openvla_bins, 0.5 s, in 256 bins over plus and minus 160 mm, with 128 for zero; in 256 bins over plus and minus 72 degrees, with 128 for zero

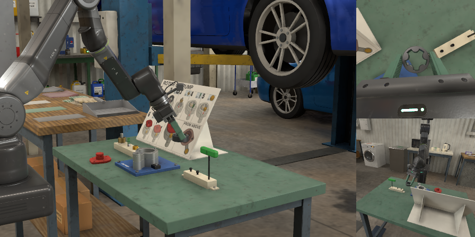R 8 54 1669, 51 83 22, 13 18 -97, 56. Base. Camera 1298, -1 -98 -19

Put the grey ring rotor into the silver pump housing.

46 130 166 128 116 124 107 128 128 128
